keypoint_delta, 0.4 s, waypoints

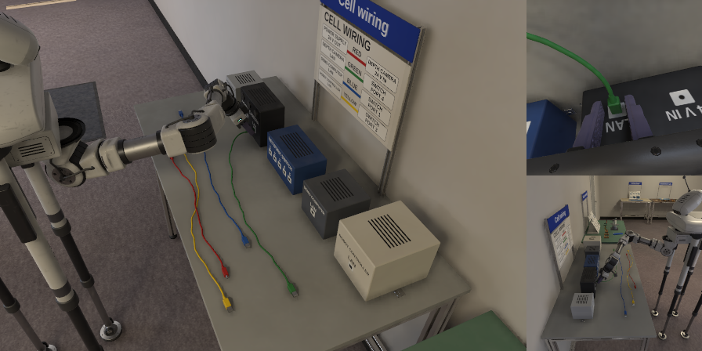R -54 940 1351, 49 85 20, -39 0 92, 30. Base. Camera 999, 0 66 76, 100 0 0

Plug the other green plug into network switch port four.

R479459467497502477514501482 B500500500
